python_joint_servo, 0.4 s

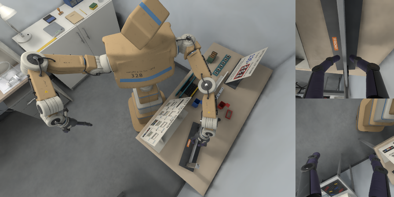R joints -14 133 6 107 -64 35 34, 317 -489 337, 0 0 -100, 0 100 0, 126, tips 0 -74 146, 0 74 147. L joints 84 9 -121 35 -49 23 -2, 575 227 96, 20 -16 -97, 64 76 0, 24, tips 0 20 146, 0 -20 147. Torso joints 538. Base. Camera 609 -86 1149, -41 6 -91, 25 97 -5
right.servo_j([-0.243, 2.314, 0.112, 1.871, -1.116, 0.612, 0.590])
right.gripper.move(0.126)
right.move_thumb(0.000, -0.074, 0.146)
right.move_index(0.000, 0.074, 0.147)
left.servo_j([1.473, 0.160, -2.110, 0.602, -0.854, 0.398, -0.035])
left.gripper.move(0.024)
left.move_thumb(0.000, 0.020, 0.146)
left.move_index(0.000, -0.020, 0.147)
torso.move(0.538)
base.move(0.000, 0.000, 0.000)

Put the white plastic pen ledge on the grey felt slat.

left.servo_j([1.601, 0.217, -2.078, 0.737, -0.963, 0.377, -0.061])
left.move_thumb(0.000, 0.021, 0.146)
